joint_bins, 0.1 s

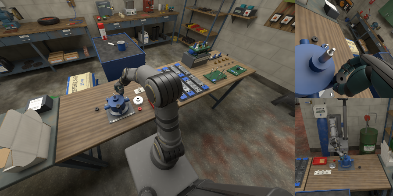R joints 5 16 8 106 31 30 -54, 526 84 131, -1 -1 -100, 84 54 -2, 23, tips 13 21 104, 20 56 105, 6 57 106. Torso joints 513. Base. Camera 8 125 660, 56 -28 -78, -45 -89 0

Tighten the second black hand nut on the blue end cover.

96 127 101 131 88 124 195 25 128 129 128 128 128 128 128 126 127 128 128 128 128
